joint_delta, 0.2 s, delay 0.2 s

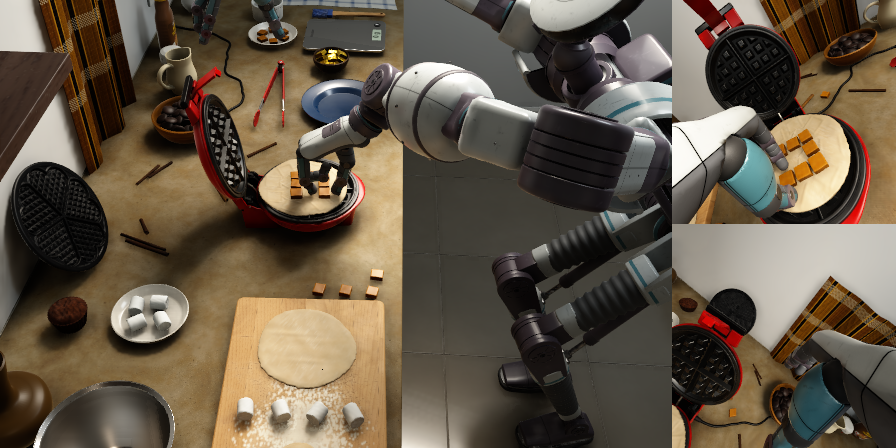R joints 144 35 -73 94 75 -97 55, 798 -95 313, 0 0 -100, 100 0 0, 119, tips 21 -14 152, 30 130 154, 6 130 155. L joints -9 138 54 129 72 -61 88, 658 101 83, 3 0 -100, -100 3 -3, 13, tips 21 -33 153, 23 -79 155, 9 -55 87. Torso joints 290. Camera 727 1212 999, -6 -74 -67, -100 9 0

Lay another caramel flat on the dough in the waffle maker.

L503500501499504499497499t501498500i499498500m500500504
